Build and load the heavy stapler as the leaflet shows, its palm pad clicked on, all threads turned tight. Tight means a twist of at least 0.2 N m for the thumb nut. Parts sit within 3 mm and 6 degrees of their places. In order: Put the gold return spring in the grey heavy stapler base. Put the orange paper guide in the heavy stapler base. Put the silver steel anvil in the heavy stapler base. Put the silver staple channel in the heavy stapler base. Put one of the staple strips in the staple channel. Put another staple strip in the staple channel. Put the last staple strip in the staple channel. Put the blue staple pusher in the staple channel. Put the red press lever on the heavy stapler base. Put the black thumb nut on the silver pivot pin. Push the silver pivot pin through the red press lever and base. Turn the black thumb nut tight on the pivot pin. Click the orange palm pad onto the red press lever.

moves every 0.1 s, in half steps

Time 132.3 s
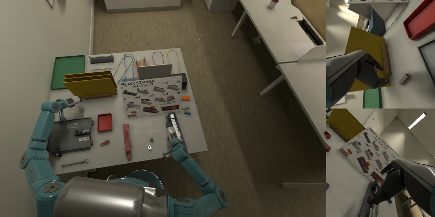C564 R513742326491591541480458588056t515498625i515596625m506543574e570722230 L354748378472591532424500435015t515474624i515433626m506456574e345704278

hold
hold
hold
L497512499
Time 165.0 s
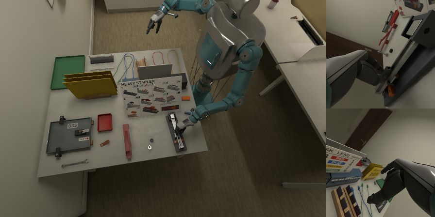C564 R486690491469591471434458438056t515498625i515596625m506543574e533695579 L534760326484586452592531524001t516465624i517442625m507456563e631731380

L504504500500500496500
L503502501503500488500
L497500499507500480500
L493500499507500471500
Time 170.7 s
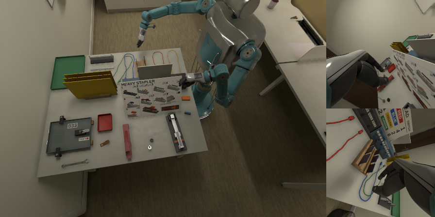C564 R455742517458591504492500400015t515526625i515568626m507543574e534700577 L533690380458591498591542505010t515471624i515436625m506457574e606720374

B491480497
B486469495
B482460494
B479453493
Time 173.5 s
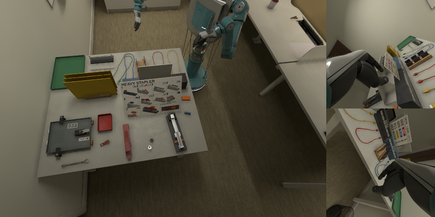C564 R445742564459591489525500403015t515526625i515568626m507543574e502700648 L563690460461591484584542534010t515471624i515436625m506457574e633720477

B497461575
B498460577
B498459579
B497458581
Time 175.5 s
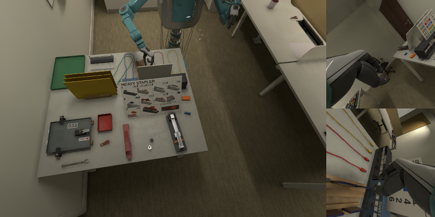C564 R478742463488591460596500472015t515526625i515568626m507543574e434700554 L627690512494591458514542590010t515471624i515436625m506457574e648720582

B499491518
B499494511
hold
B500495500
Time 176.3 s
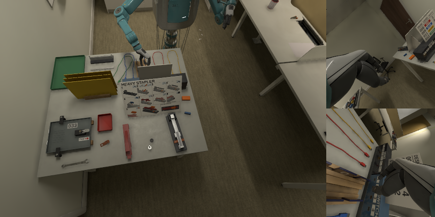C564 R470742459489591459597500474015t515526625i515568626m507543574e425700548 L619690511495591458512542590010t515471624i515436625m506457574e638720582

L497500499 B502455495
B502449494
B503443493
B503438492
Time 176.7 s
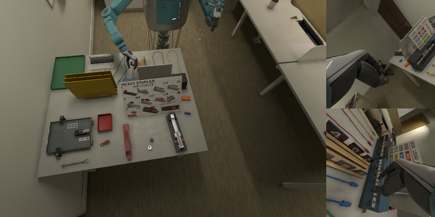C564 R446742455488591459596500472015t515526625i515568626m507543574e402700544 L595690503494591458513542590010t515471624i515436625m506457574e615720574

B503435492
B503434492
B503433491
B502433491
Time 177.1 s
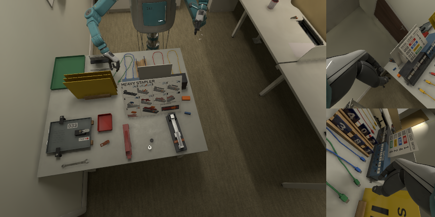C564 R408742448487591460595500469015t515526625i515568626m507543574e371700540 L559690493493591459516542589010t515471624i515436625m506457574e585720564

B502434492
B503437492
B503441493
B503446493
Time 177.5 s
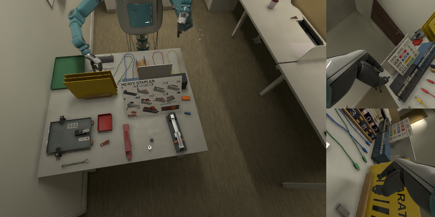C564 R377742444486591460594500467015t515526625i515568626m507543574e342700536 L529690485492591459518542589010t515471624i515436625m506457574e556720556

B502452494
B502459495
B502466496
B501474496
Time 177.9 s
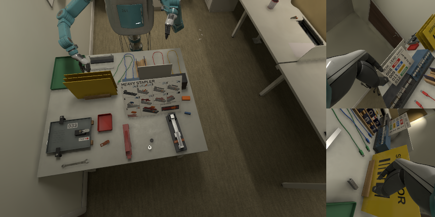C564 R358742442486591460594500466015t515526625i515568626m507543574e322700534 L510690480491591459520542589010t515471624i515436625m506457574e537720550

B500483497
B500492499
hold
hold
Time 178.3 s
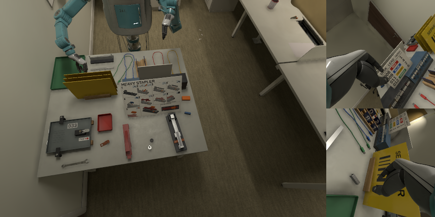C564 R354742442486591460594500465015t515526625i515568626m507543574e317700534 L506690480491591459520542588010t515471624i515436625m506457574e532720549

L502500499
hold
hold
hold
R502502499
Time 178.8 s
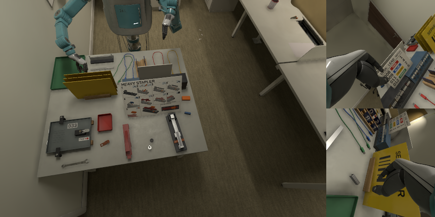C564 R354742442485591460594500465015t515526625i515568626m507543574e317700534 L507690480491591459520542588010t515471624i515436625m506457574e532720549

R503512501
R507526501500502500500
R514548503500504500500
R518564505500506500500
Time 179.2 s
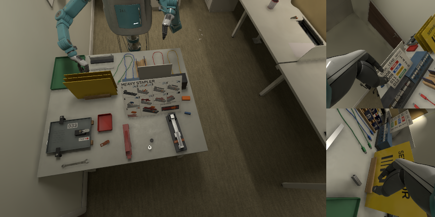C564 R356748442485591461593500464015t515526625i515568626m507543574e318703535 L507690480491591459520542588010t515471624i515436625m506457574e532720549

R518570505500506500500
R515562504500506500500
R510544502
R504528500
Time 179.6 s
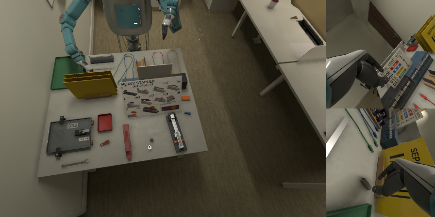C564 R359761443483591462592500460015t515526625i515568626m507543574e321708536 L507690479491591459520542589010t515471624i515436625m506457574e532720549

R502512499
hold
hold
R499512498
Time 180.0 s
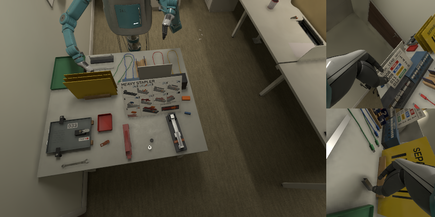C564 R359762443483591462592500460015t515526625i515568626m507543574e322709535 L507690480491591459520542588010t515471624i515436625m506457574e532720549

R498526496
R498538494498500501500
R494542492t500505500i500497500
R496534491t499507500i500495500
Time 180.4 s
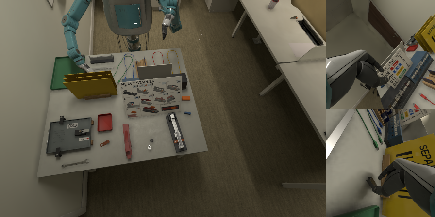C564 R359768442483590461592500460015t515526625i515568626m507543574e325712535 L507690480491591459520542588010t515471624i515436625m506457574e532720549

R497522493i500494500
R498510496t500506500i501494500
Rt500505500i500494500
Rt500506500i500494500
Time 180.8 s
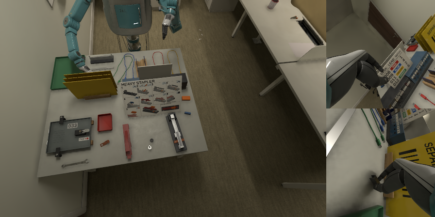C564 R358773441483590461592500460003t515534625i516561626m507543574e326713534 L507690480491591459520542588010t515471624i515436625m506457574e532720549

Rt500502499i500498499
Rt501506498i501494498m500500499
Rt501510496i502490496m500500497
Rt501512496i502488496
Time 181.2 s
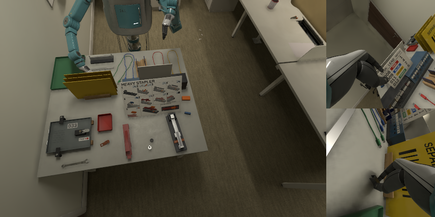C564 R358773441483590461592500460001t515536625i516559626m507543573e326713534 L507690479491591459520542588010t515471624i515436625m506457574e532720549

Rm500500497
Rt501512496m500500497
R500490500m500500497 L504500500
R503476501m500500497 L508500499
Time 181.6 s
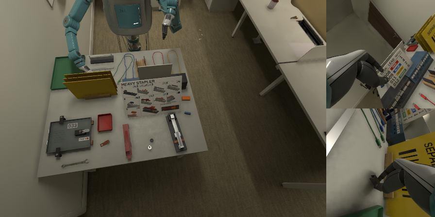C564 R358772441483590461592500460000t515536624i516559625m507544569e326712534 L507690479491591459520542588010t515471624i515436625m506457574e532720549

R508454503499504498500 L510500498
R515436509498508496500m500500497 L510500498
R523422518496510495500 L506500499
R533412525494514492500
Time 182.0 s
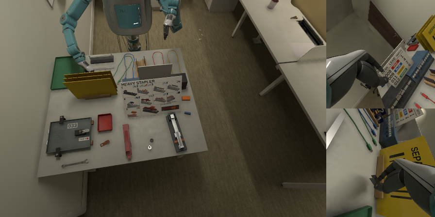C564 R361759443483590460590497456000t515536624i516559625m507544566e321709536 L509690479491591459520542589010t515471624i515436625m506457574e533720549

R538408527493516490500m500500497
R538408527493516490500
R538408527494516492500
R540408526494516492500m500501499
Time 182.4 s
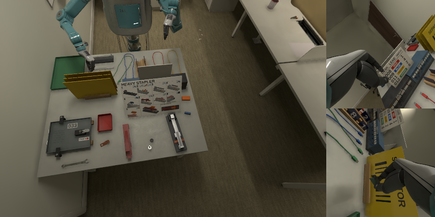C564 R368742448484589458584490447000t515536624i516559625m507544564e316705540 L509690479491591459520542588010t515471624i515436625m506457574e533720549

R540406526493518490500
R540408526493518490500
R538408527493516490500
R538408527493516490500
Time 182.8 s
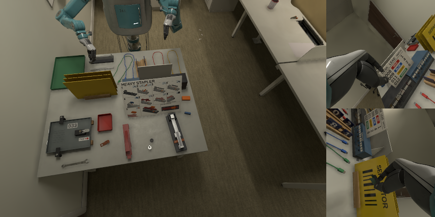C564 R378719454485588455575480437001t515536624i516559625m507545563e317703537 L509690479491591459520542589010t515471624i515436625m506457574e533720549

R540408526494516492500
R540408526494516492500
R537412525494516492500
R534422524494516492500
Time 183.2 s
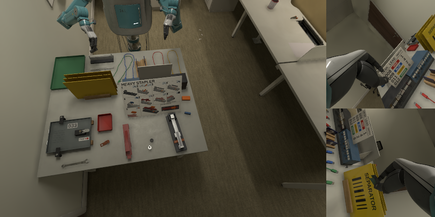C564 R385701459485587453566473430001t515536624i516559625m507545563e323702528 L509690479491591459520542589010t515471624i515436625m506457574e533720549

R525442518498512494500
R516462511498506496500
R507482506
hold
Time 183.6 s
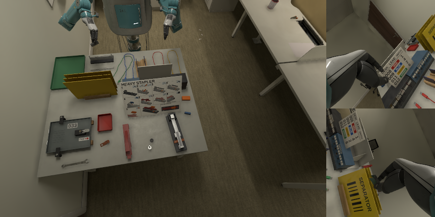C564 R390690463485586452560469426001t515536624i516559625m507545563e328699521 L509690479491591459520542588010t515471624i515436625m506457574e533720549

R500500500
hold
B500501500
B499505500
B498513500
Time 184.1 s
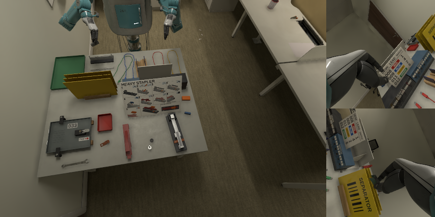C564 R391690463485586452560469426001t515536624i516559625m507545563e329699521 L510690479491591459520542589010t515471624i515436625m506457574e534720550

B497522500
B496531500
B495539500
B494546499
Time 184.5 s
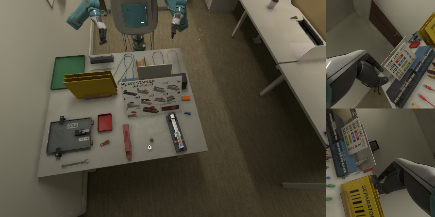C564 R405690467485586452560469426001t515536624i516559625m507545563e341699525 L524690483491591459520542589010t515471624i515436625m506457574e547720553

B493552499
B493557499
B492561500
B491564500
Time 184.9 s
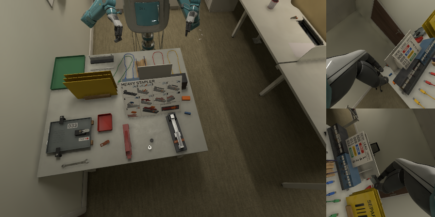C564 R431690474485586452560469426001t515536624i516559625m507545563e366699532 L550690490491591459520542588010t515471624i515436625m506457574e571720559

B491566499
B492567499
B492566500
B492564500
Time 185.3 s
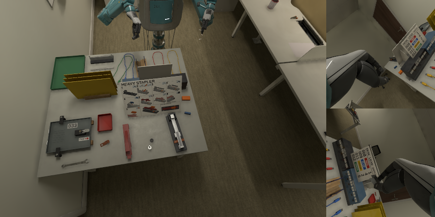C564 R460690482484586452560469426001t515536624i516559625m507545563e395699539 L579690498491591459520542588010t515471624i515436625m506457574e600720567

B492561499
B492556499
B493551500
B494544500
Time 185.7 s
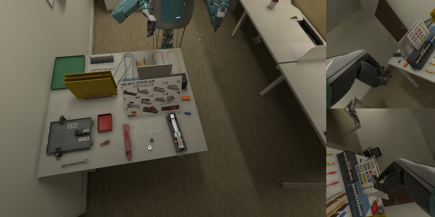C564 R482690488484586452560469426001t515536624i516559625m507545563e420699546 L601690504491591459520542588010t515471624i515436625m506457574e625720574

B495537499
B496530499
B497521500
B499512500
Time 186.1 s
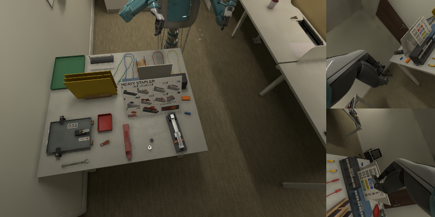C564 R496690492484586452559469426001t515536624i516559625m507545563e433699550 L615690507490591459520542588010t515471624i515436625m506457574e639720577

hold
B500502496
B500505489
B500509482
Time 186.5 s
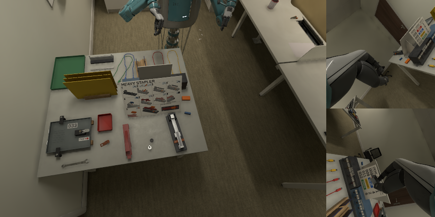C564 R494690493483586452558469424001t515536624i516559625m507545563e434699552 L613690505490591459523542588010t515471624i515436625m506457574e640720576

B500513476
B500517469
B500520463
Rt502511497i502488496 B501522457
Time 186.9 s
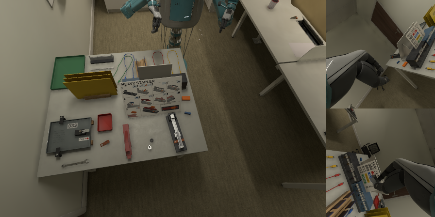C564 R489690499479586454550469419001t515536624i516559625m507545563e435699563 L609690499486591461531542585010t515471624i515436625m506457574e642720567

B501525452
B501527447
B501530442
B502532437
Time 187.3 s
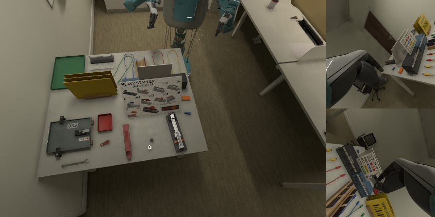C564 R482690510471586458535469412001t515536625i516559625m507545563e439699581 L600690490479591464546542578010t515471624i515436625m506457574e644720551

B502534432
B502536429
B503538426
B503539424
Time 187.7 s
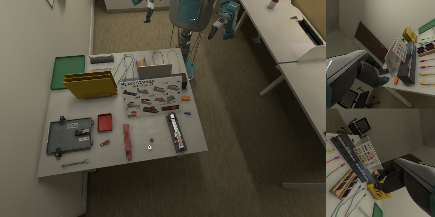C564 R475690526462586466514469406001t515536625i516559625m507545563e449699604 L586690479471591469562542566010t515471624i515436625m506457574e643720530

B503540421
B503541420
B503541419
B503541418
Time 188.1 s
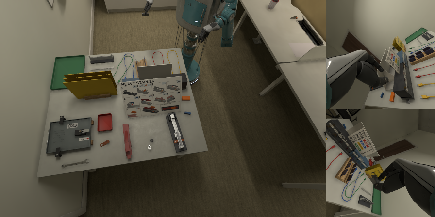C564 R472690545455586476490469405001t515536625i516559625m507545563e467699627 L568690472465591477577542548010t515471624i515436625m506457574e636720507

B503542418
B503542419
B503541420
B503539422
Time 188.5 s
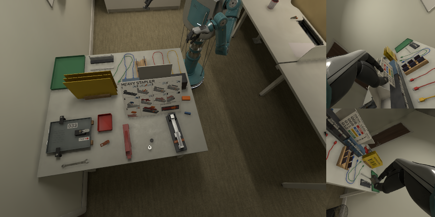C564 R474690564450586488467469411001t515536625i516559625m507545563e490699645 L548690470460591487586542528010t515471624i515436625m506457574e623720486

R498500501500502500500 B502538425
B502537427
B502536430
R499500498 B502534434
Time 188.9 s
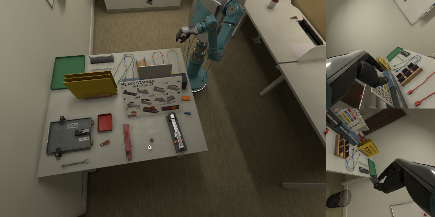C564 R480690580449586500447469421001t515536625i516559625m507545563e514699656 L531690472458591496590542508010t515471624i515436625m506457574e607720471

B502531438
B502529443
B501526448
B501524453
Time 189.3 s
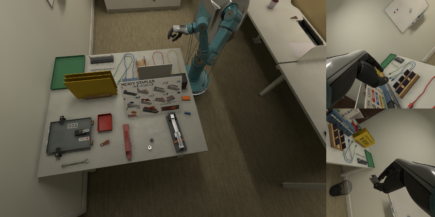C564 R486690592450586509434469432001t515536625i516559625m507545563e534699661 L518690476458591504590542492010t515471624i515436625m506457574e592720462

B501521459
B500518465
B500514472
B500511478
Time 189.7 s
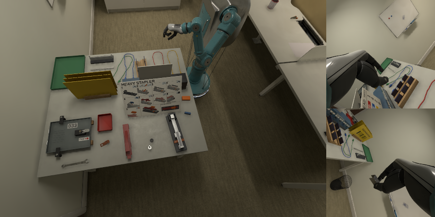C564 R491690598451586514427469439001t515536625i516559625m507545563e547699661 L511690480459591508589542483010t515471624i515436625m506457574e582720458

B500508484
B500505491
hold
hold
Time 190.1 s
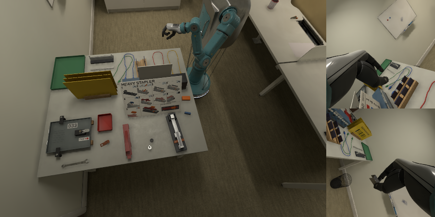C564 R492690599451586515426469440001t515536625i516559625m507545563e550699661 L509690480459591509589542480010t515471624i515436625m506457574e579720456

hold
hold
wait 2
B500503500
B500508500
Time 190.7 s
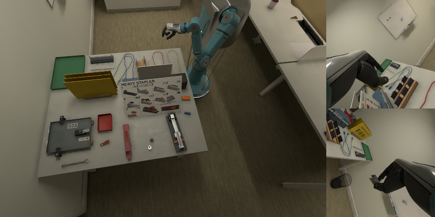C564 R492690599452586515426469440001t515536625i516559625m507545563e550699661 L509690480459591509589542480010t515471624i515436625m506457574e579720456

B500513500
B500517501
B500522501
B499526501
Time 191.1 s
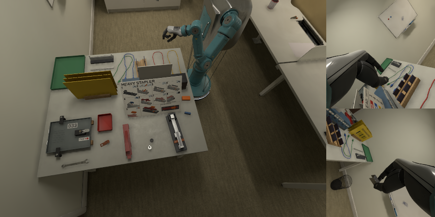C564 R493690592451586515426469440001t515536625i516559625m507545563e551699653 L510690473459591509589542481010t515471624i515436625m506457574e581720449

B499531501
B500535501
B500539501
B500542501
